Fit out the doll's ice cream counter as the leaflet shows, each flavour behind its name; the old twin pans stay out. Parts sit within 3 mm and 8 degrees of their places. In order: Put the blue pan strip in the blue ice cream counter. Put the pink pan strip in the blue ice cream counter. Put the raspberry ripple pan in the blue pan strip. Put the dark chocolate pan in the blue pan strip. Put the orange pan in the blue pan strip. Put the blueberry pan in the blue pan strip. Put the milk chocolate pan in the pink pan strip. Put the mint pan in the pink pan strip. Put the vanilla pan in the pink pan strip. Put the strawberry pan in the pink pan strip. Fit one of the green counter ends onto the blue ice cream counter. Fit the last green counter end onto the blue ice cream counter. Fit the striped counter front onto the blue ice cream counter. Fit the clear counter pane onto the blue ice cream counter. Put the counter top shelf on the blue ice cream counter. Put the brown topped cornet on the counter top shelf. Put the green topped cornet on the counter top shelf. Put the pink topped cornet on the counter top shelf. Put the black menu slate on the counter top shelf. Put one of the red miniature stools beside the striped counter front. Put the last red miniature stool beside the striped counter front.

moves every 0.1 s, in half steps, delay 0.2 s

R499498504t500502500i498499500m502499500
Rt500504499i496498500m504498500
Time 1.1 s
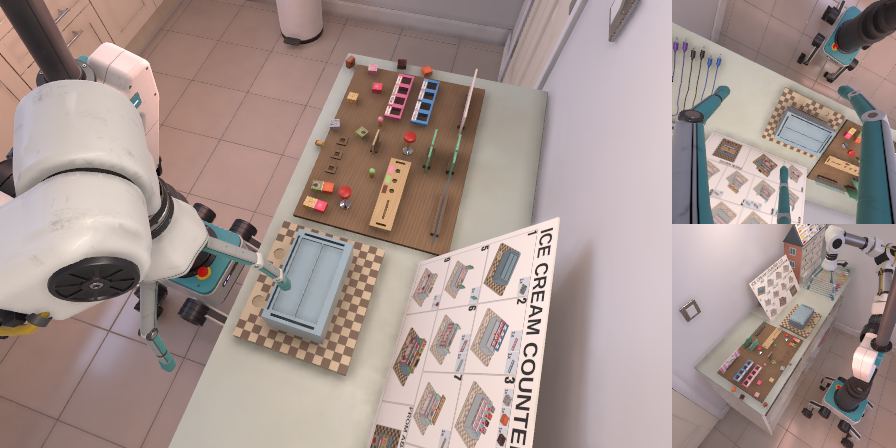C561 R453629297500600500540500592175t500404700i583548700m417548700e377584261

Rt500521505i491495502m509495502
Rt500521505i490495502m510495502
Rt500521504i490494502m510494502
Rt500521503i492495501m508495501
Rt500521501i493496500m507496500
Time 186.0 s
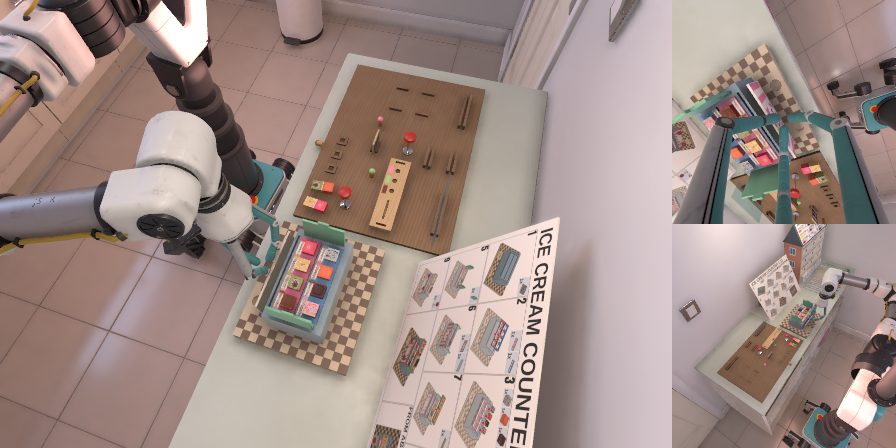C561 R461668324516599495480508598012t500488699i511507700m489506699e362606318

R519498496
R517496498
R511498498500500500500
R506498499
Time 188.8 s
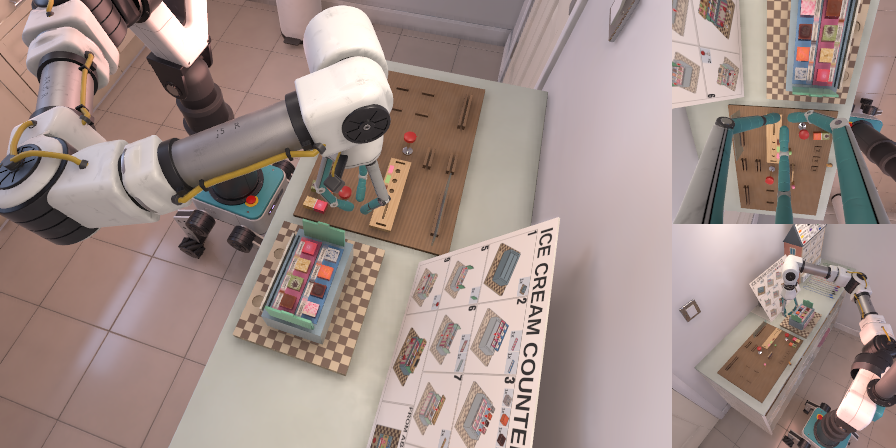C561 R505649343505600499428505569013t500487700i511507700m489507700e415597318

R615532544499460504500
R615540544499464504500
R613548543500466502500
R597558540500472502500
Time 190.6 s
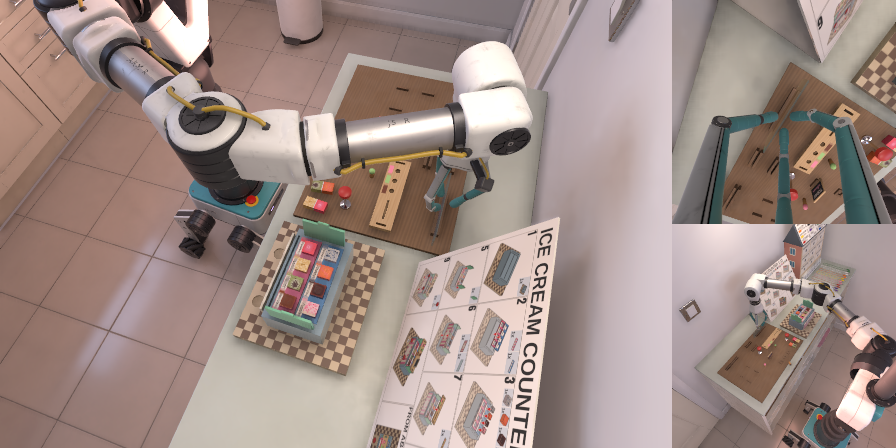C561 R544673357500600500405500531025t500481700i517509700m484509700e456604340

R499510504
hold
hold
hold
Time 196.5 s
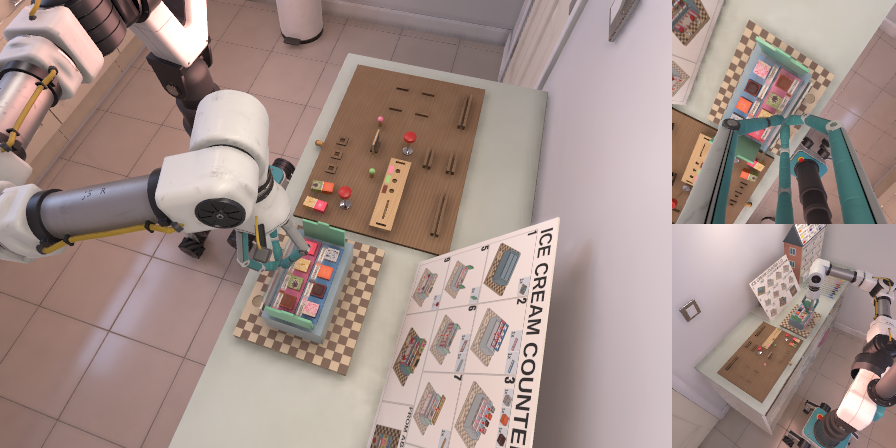C561 R470659321503600493405505532001t500493700i505505699m495505699e381602315

R499498506500500498500
R499500504502500499500
R498500501505500497500
R498502500
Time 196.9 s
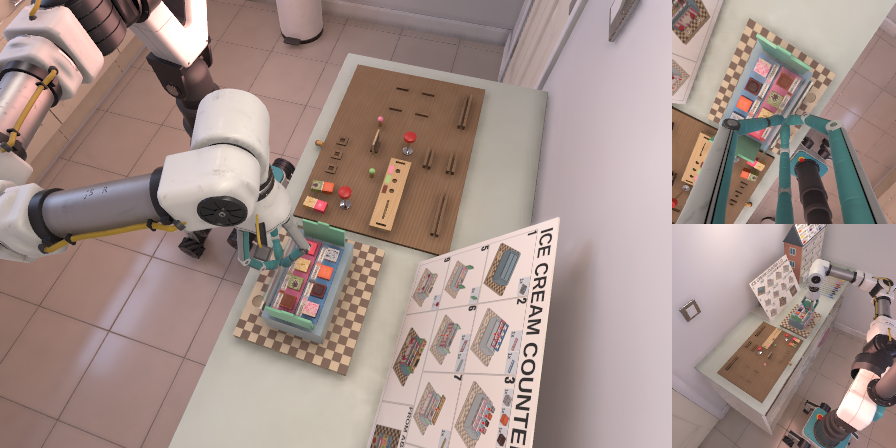C561 R470659321503600493405506532001t500493700i505505699m495505699e381602315

R498504500504500499500
R498508500
hold
R500504502
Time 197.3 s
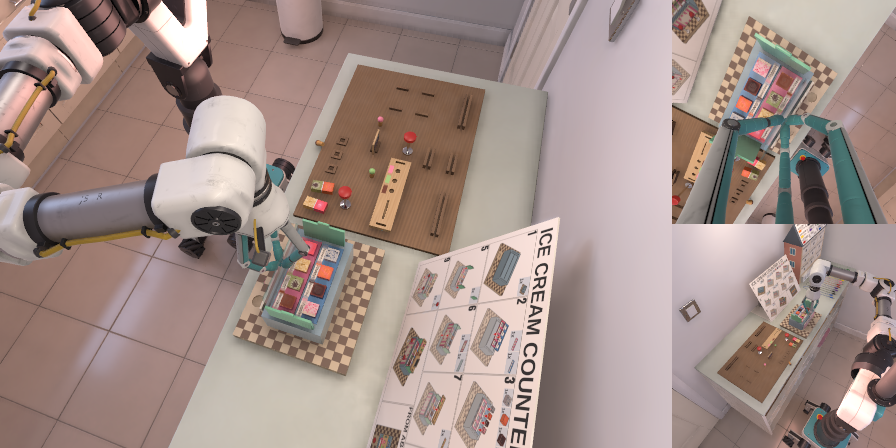C561 R470660321505600496405506532001t500493700i505505699m495505699e380603315

hold
hold
hold
Rt500505498i496497498m504497498
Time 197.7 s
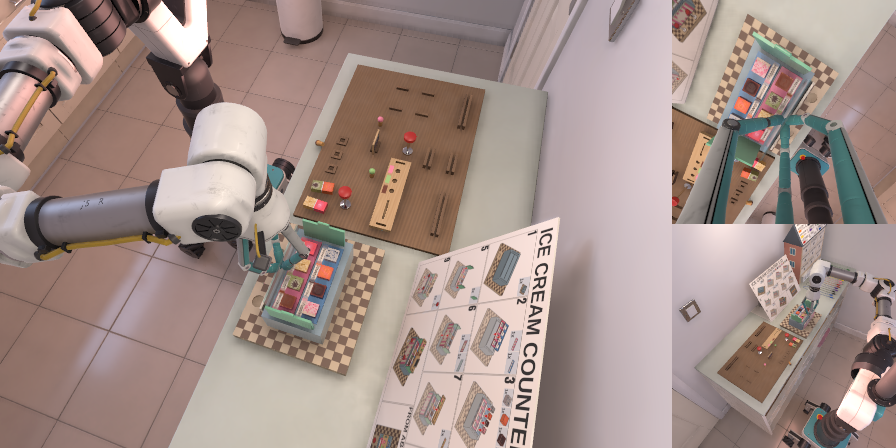C561 R470661321505600496405505532001t500493700i505505699m495505699e379603315

Rt500499500i500500501m501500500
Ri501500500m499500500
Rt500499500i502501500m498501500
Rt500498500m498501500
Rt500497500i503501500m497501500
Rt500492499i507503500m493503500
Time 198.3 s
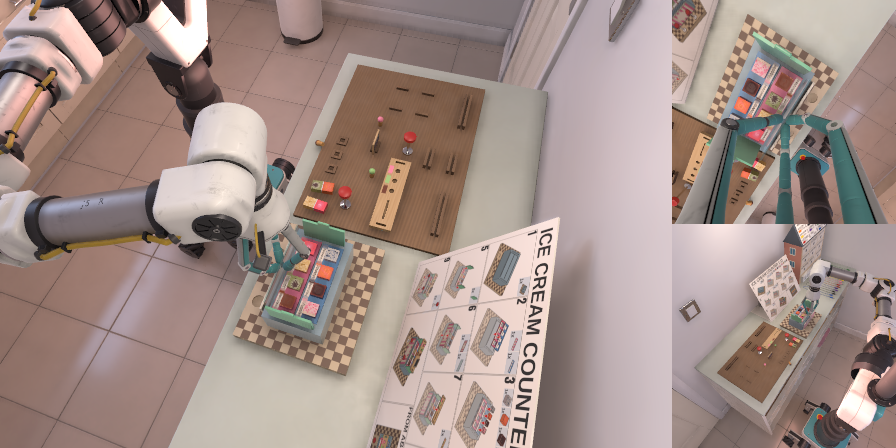C561 R470661321505600496405506532005t500491701i506506700m494506699e379603315

Rm494502500
Ri505501500
Rt500499500
hold
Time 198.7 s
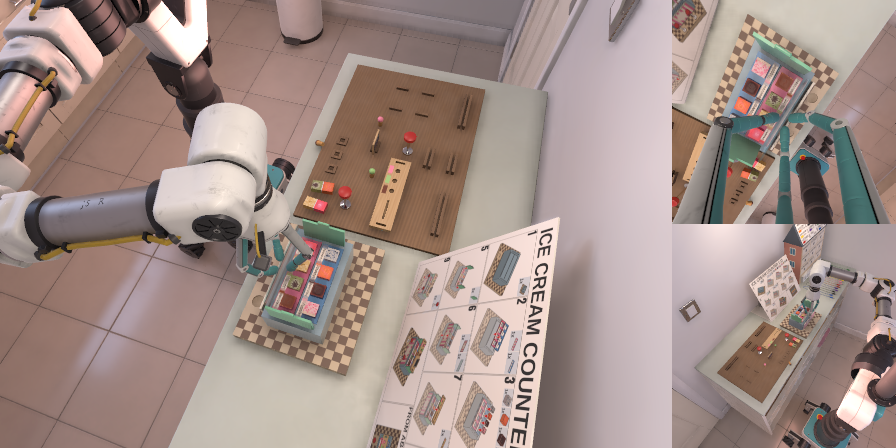C561 R470661321505600496405506532018t500484700i512508700m488508700e379603315

hold
R499482504t500495500i505503500m494502500
R501466504t500489500i510506500m490505500
R511438515t500485500i513508500m486508500
R524422528t500484500i515508500m485509500
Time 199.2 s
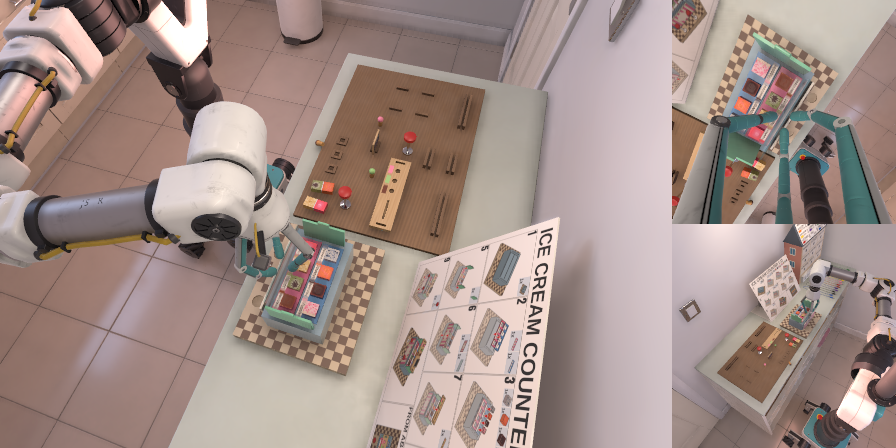C561 R470659321505600496405506532031t500478700i519511700m481511700e380603315

R551424555t500484500i515509500m485509500e570470498
R576440580501500502500t500488500i512507500m488506500
R596468599t500493500m493504500
R604490609501500502500
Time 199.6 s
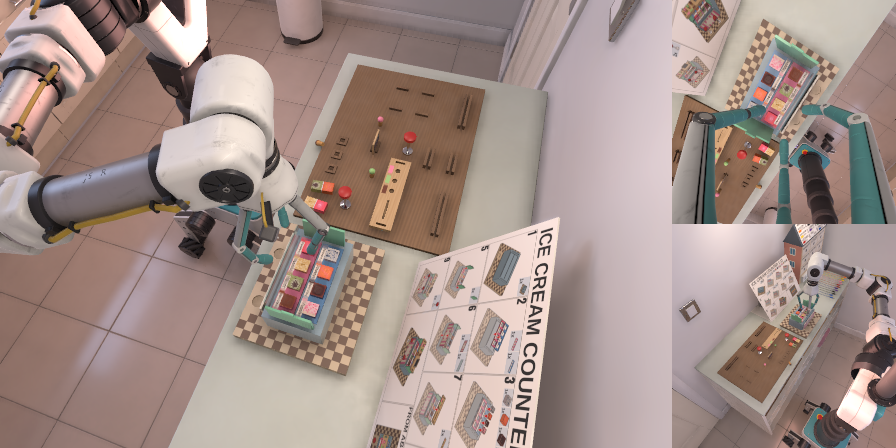C561 R478647328504600497405505532073t500457700i537521700m463521700e391598315

R605510611501500502500
R605524611503498503500e623496527
R604540609e621500535
R601554604503498503500
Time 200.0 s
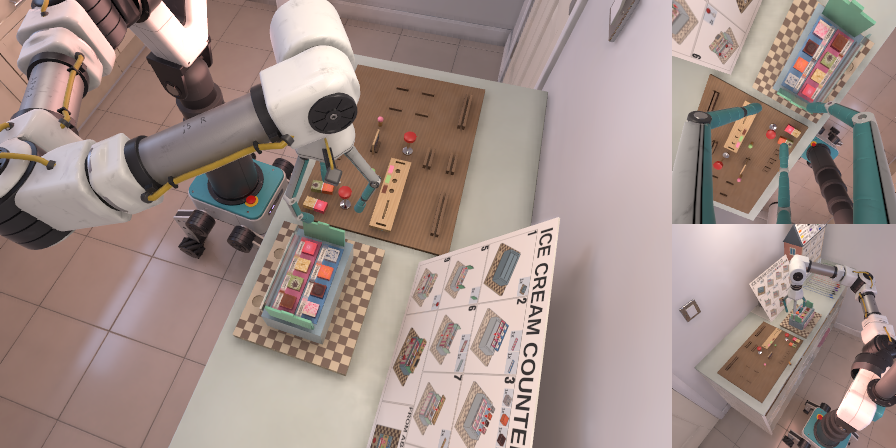C561 R494647345502600497405503532078t500455700i540523700m461523700e408596317

R590572596
R577592584502500500500
R557608561
R537608542502500499500
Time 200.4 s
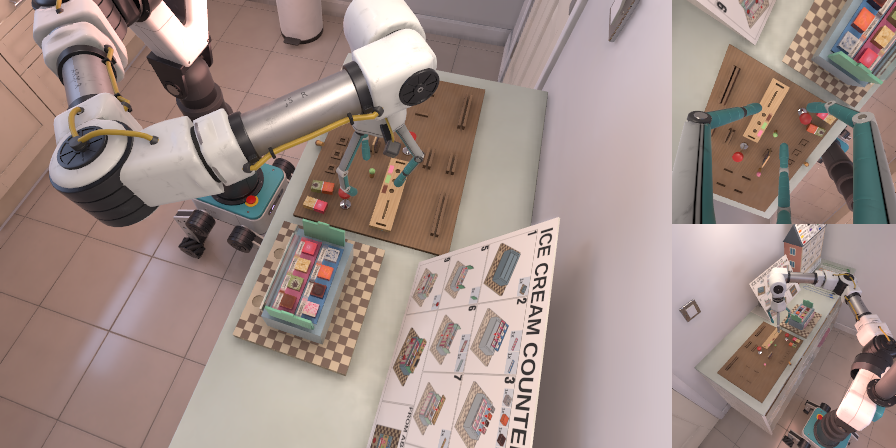C561 R513660364500600499405500531078t500455700i540523700m461523700e434598325

R519588523
R505560512
R501530504
hold
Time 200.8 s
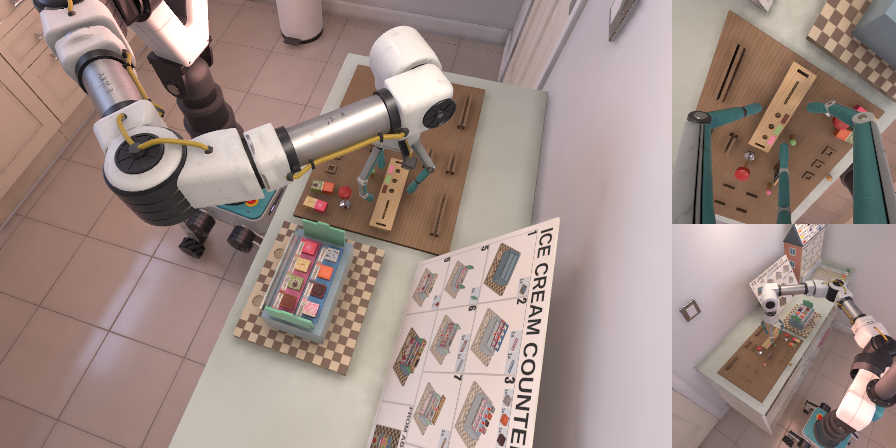C561 R518676369500600500405500531078t500455700i540523700m461523700e439606328

hold
hold
R497506503
R497516503
R500520502
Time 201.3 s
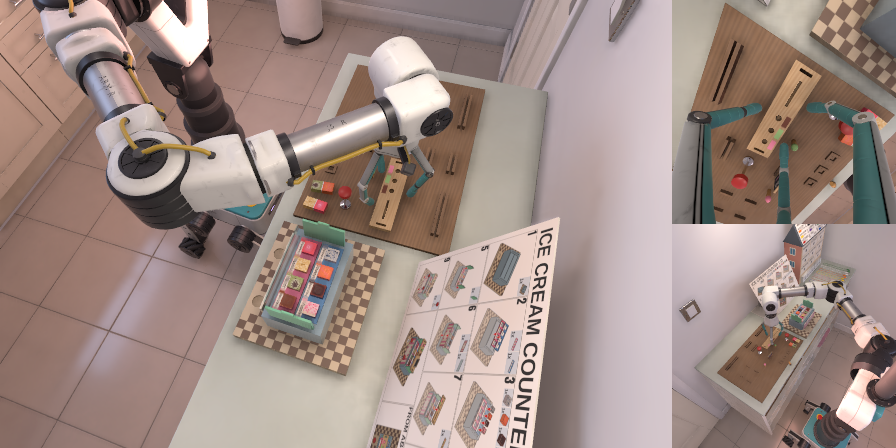C561 R518678369500600500405500531078t500455700i540523700m461523700e439607328

R500516502
R500508502
hold
hold
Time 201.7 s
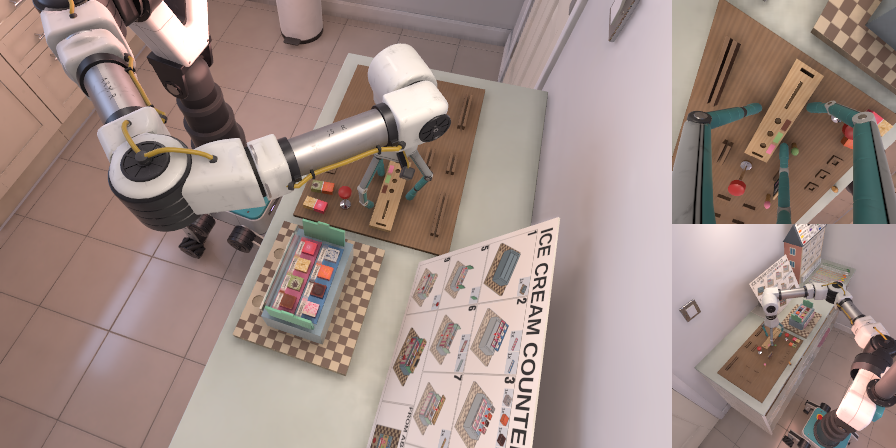C561 R518681369500600500405500531078t500455700i540523700m461523700e439608328

hold
Rt500506500i495497500m505497500
Rt500511500i490494500m510494500
Rt500511500i490494500m510494500
Rt500505499i494496499m506497499
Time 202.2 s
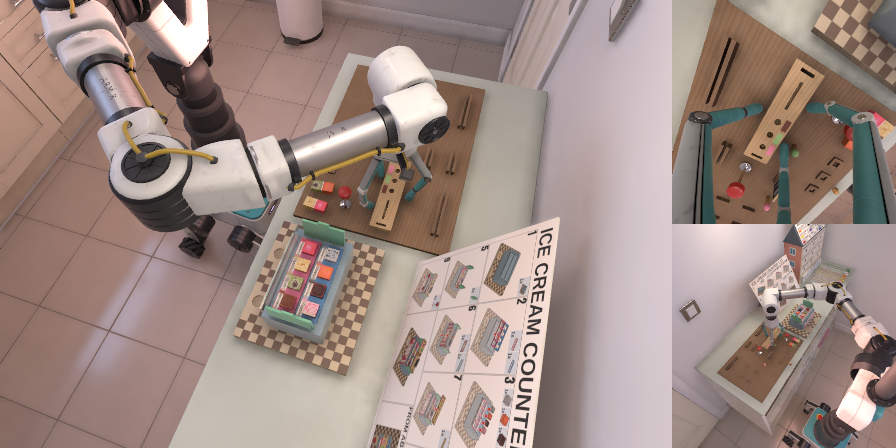C561 R518682369500600500405500531067t500461700i535520700m465520700e439608328

Rt500507498i492495498m508495498
hold
Rt500509499i494495499m506494499
Rt500509499i498494499m502494499
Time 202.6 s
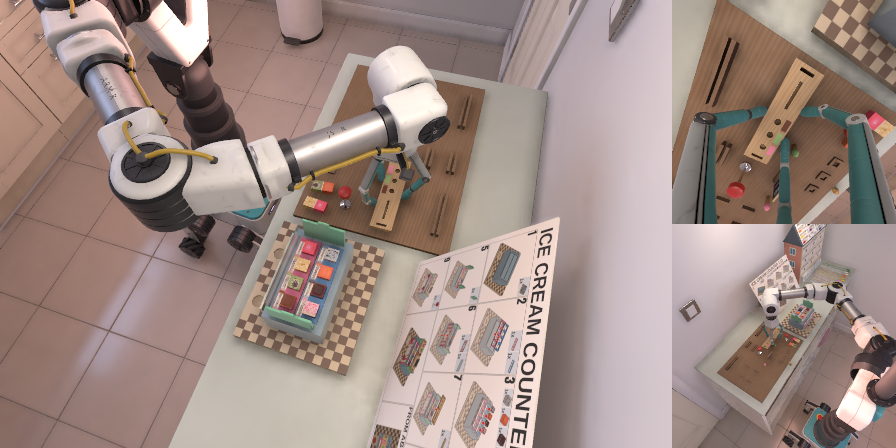C561 R518682369500600500405500531053t500465699i527518699m473518699e439608328

Rt500508499
Ri499493499m501493499
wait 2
R499486504
R500470502
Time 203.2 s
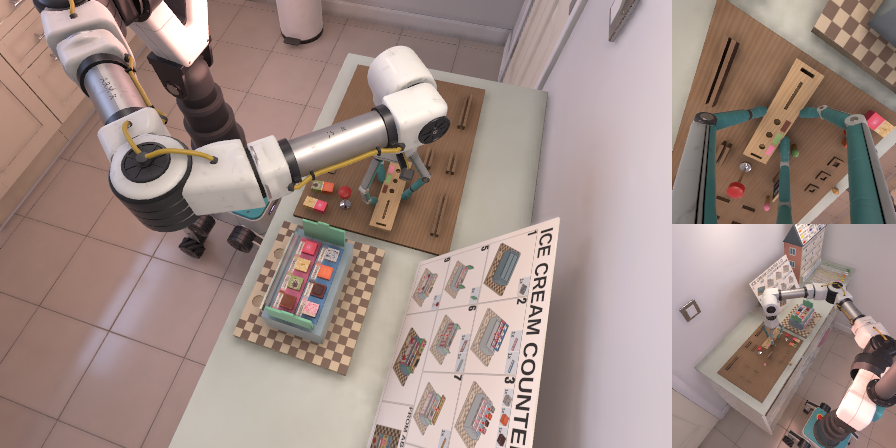C561 R518682369500600500405500531053t500464699i527517699m474517699e439608328

R496438499i500493500m500493500
R492410492e493456496
R479386476
R466374461498500501500
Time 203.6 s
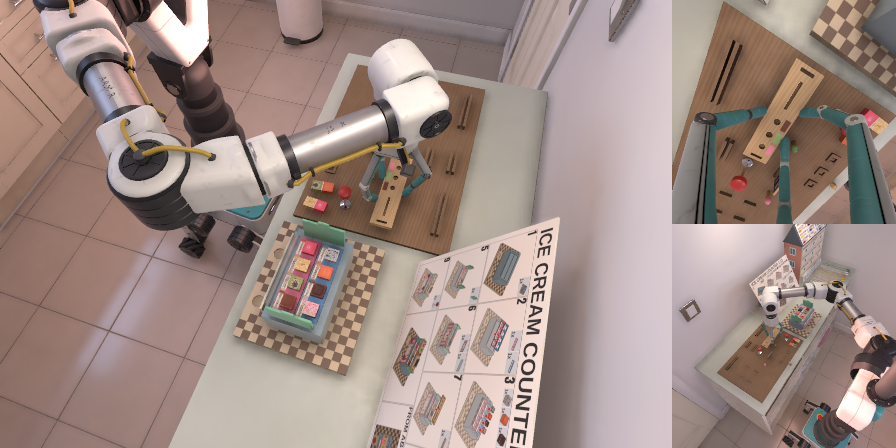C561 R518676369501600500405500531053t500464699i527517699m473516699e438604327

R448380440
R436394423498500501500
R424416406
R418434396498500501500
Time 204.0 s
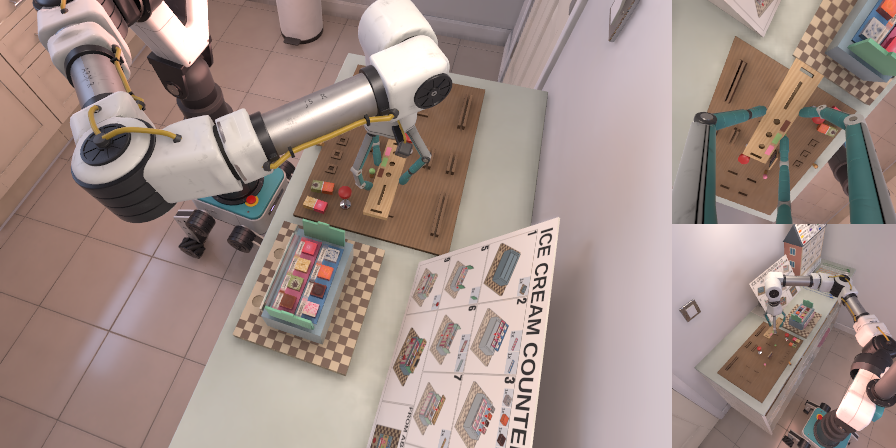C561 R513657363500600500405500531053t500464699i527516699m473516699e433597325

R413452391
R410466388498502501500
R410478386
R412490388496500499500
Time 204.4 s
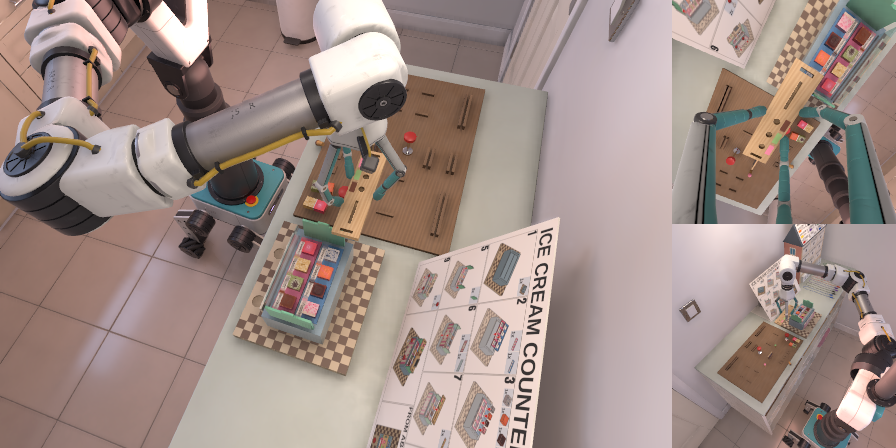C561 R497644342500600499405501531053t500464699i527516699m473516699e412594318

R424512406e411510485
R440530426498500501500
R465540459
R484536482
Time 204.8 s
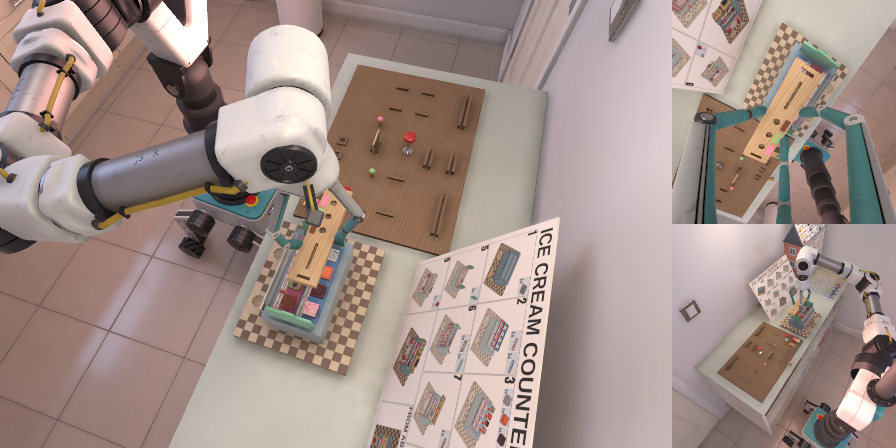C561 R483644323501600498405502532053t500464699i527516699m473516699e396596315

R495524497
R498508501498500500500
hold
R499498504
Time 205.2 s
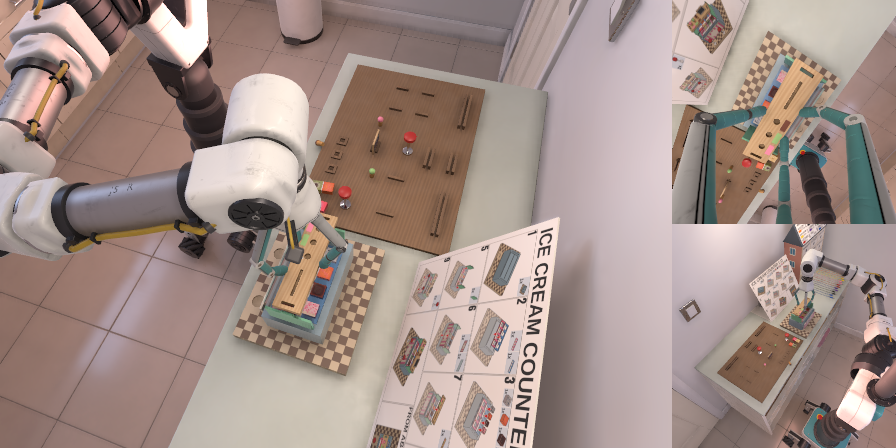C561 R479650319500600498405501532053t500464699i527516699m473516699e393598315

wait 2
R497498503
R497500503500500502500
hold
R499502504
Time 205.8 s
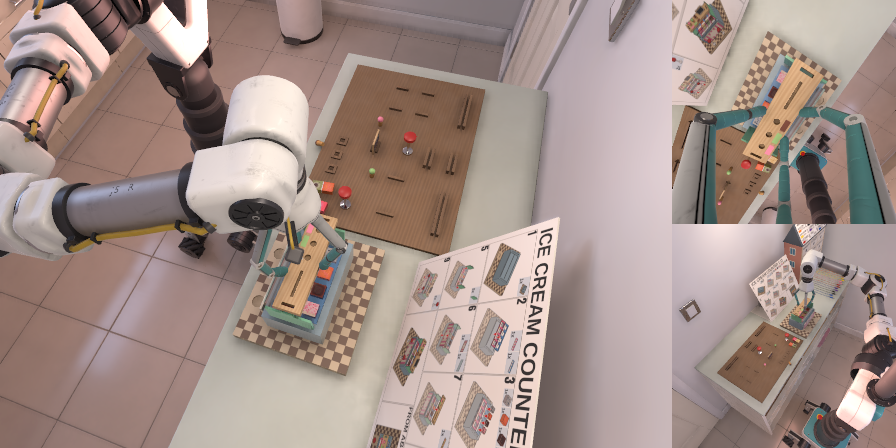C561 R479650319500600497405501532053t500464699i527516699m473516699e393598315

R500502502
R497504503
R497504503
R497504503
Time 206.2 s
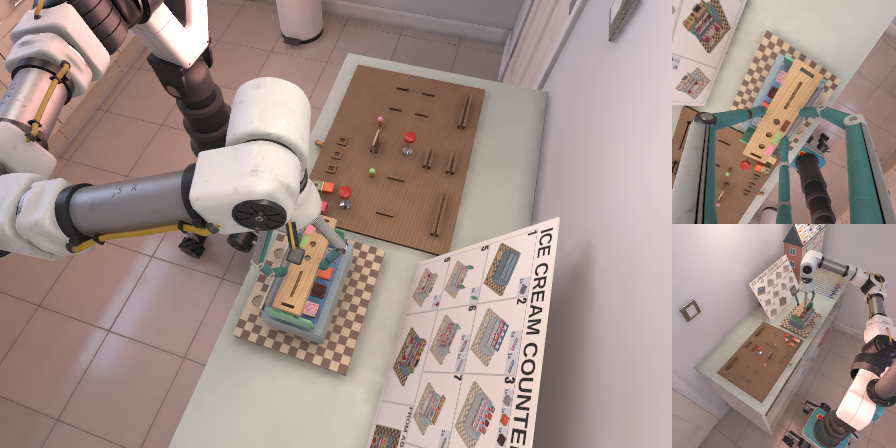C561 R479651319499600497405500532053t500464699i527516699m473516699e393598315

R498502500
R499500498
R497498495
R497498495
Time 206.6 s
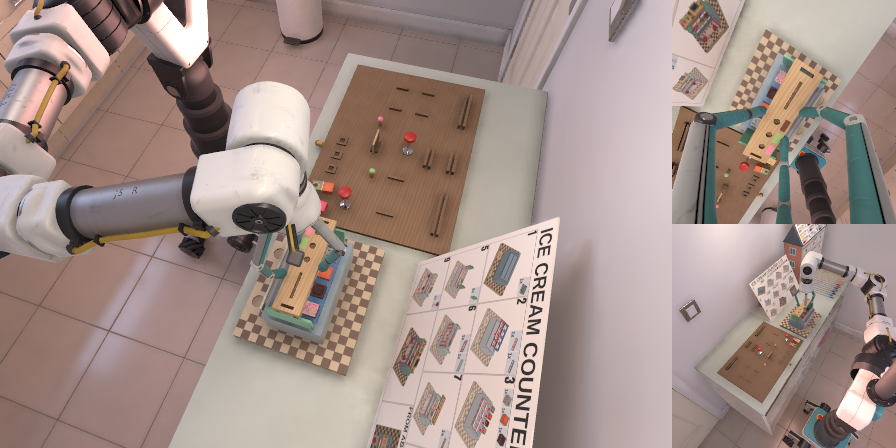C561 R479652318499600497405500532053t500464699i527516699m473516699e393599315

R497498497502502499500
R498498500
R498500501504500499500
R500500502504500499500
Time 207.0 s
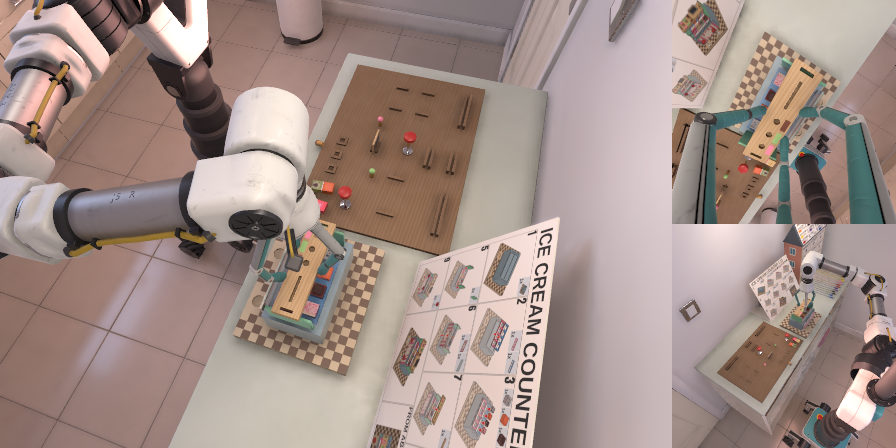C561 R478653317499600498405500532053t500464699i527516699m473516699e392599315

R500500502504500499500
R499500504
R499500506
R500500508
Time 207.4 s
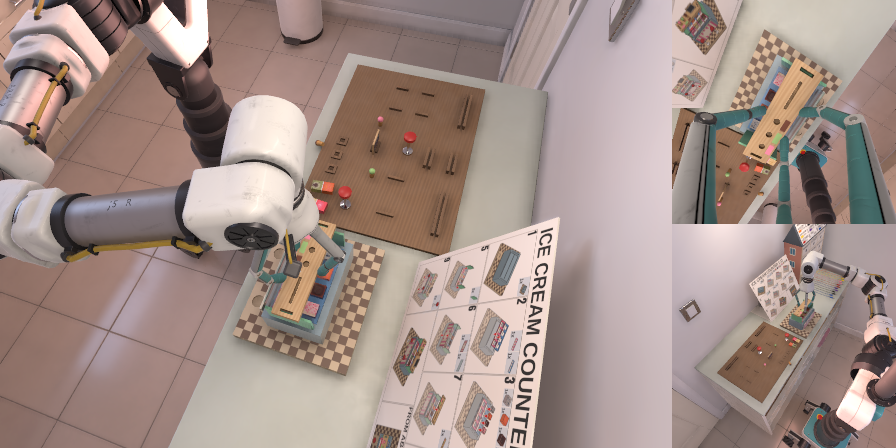C561 R479653317500600500405500532053t500464699i527516699m473516699e392600315

R501500506
R499500504
R499500504
hold
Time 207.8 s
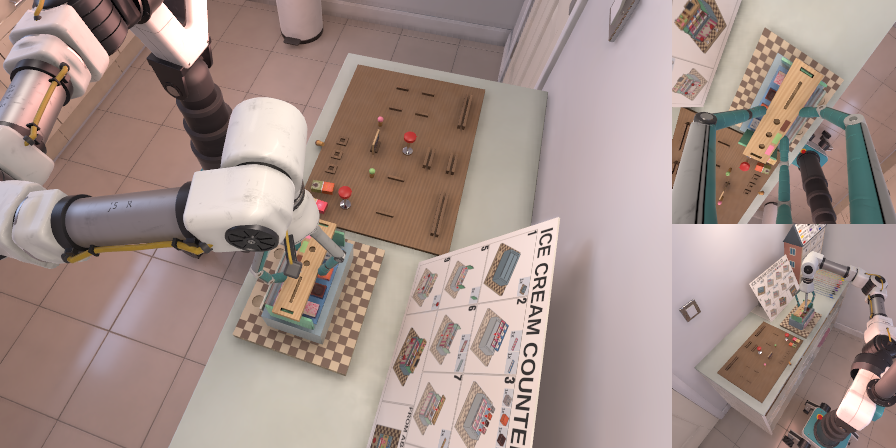C561 R479654318500600501405500532053t500464699i527516699m473516699e392600315

hold
hold
Rt500505499i500497499m500497499
Rt500501500i500500501m500500501
Rt500499500i501500500m499500500
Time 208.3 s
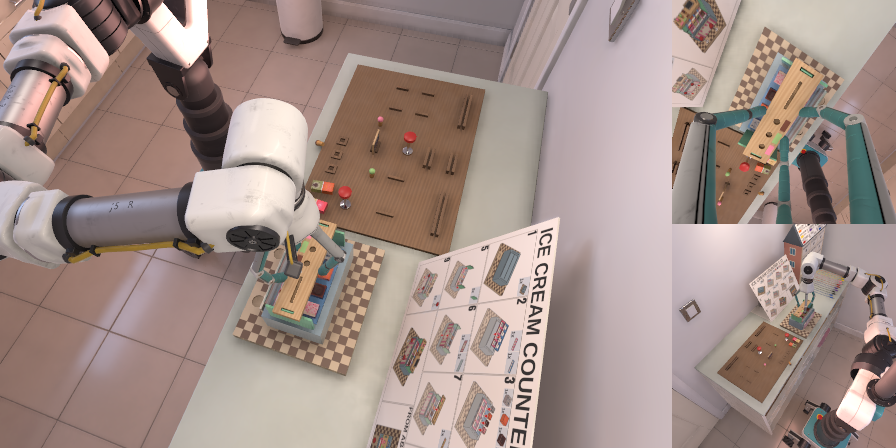C561 R479654318500600501405500532053t500464699i527516699m473516699e392600315

Rt500498500i502501500m498501500
Rt500498500i503501500m497501500
Rt500498500i503501500m497501500
Rt500495500i508504500m492504500
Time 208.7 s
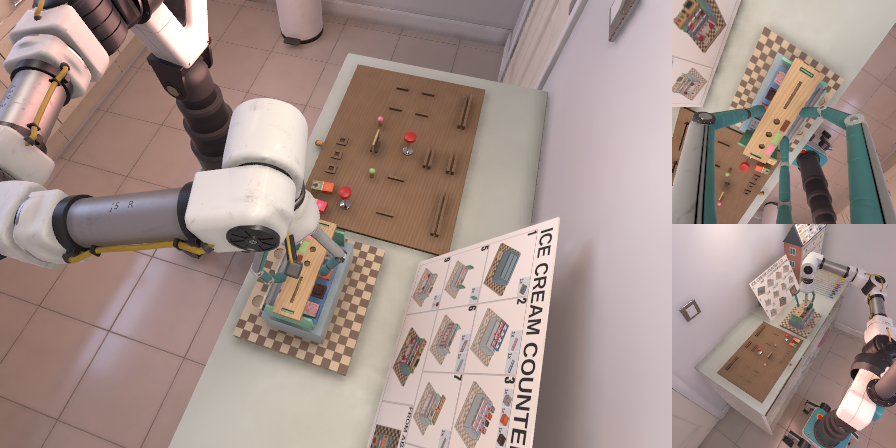C561 R479654318500600501405500532057t500461700i528517699m472517699e392600315

Rt500497500
hold
hold
hold
